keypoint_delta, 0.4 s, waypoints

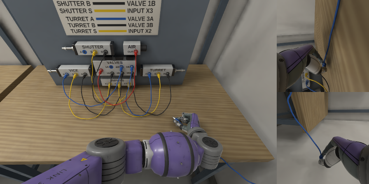R 546 398 33, 83 56 0, 1 -1 100, 1, tips 15 35 124, 16 59 126, 6 44 64, -10 42 57. L 184 507 323, -54 56 63, -76 1 -66, 0, tips 15 -37 124, 16 -59 126, 6 -45 64, -10 -42 56. Base. Head 0 45. Camera 528, 0 70 71, 100 0 0

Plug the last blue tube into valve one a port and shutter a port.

R499499579501499512500499503t501507498i501491497m500500500r500500501 L500467497506500505500500499t501492498i502509497m500500501r500500501 B500500500
